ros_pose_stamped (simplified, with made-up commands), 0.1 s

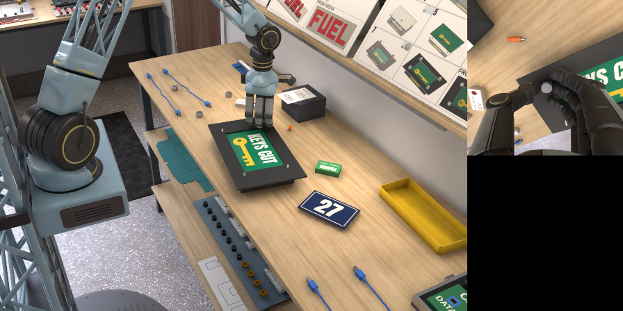R 659 198 77, 0 0 -100, -55 -83 0, 20, tips 0 -20 174, 30 16 176, 0 24 178, -30 16 175. Camera 98 -1019 869, 29 77 -57, 93 -37 -2
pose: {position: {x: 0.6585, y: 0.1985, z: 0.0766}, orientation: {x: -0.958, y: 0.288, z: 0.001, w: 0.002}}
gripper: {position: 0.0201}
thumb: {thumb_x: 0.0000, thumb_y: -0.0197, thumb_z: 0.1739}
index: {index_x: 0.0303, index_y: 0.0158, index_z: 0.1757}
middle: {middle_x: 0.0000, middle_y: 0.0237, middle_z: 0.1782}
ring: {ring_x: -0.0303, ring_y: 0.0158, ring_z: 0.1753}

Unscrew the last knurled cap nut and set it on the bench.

pose: {position: {x: 0.6576, y: 0.1981, z: 0.0769}, orientation: {x: -0.996, y: 0.091, z: 0.001, w: 0.002}}
gripper: {position: 0.0056}
thumb: {thumb_x: 0.0000, thumb_y: -0.0088, thumb_z: 0.1699}
index: {index_x: 0.0303, index_y: 0.0148, index_z: 0.1755}
middle: {middle_x: 0.0000, middle_y: 0.0114, middle_z: 0.1749}
ring: {ring_x: -0.0303, ring_y: 0.0141, ring_z: 0.1752}
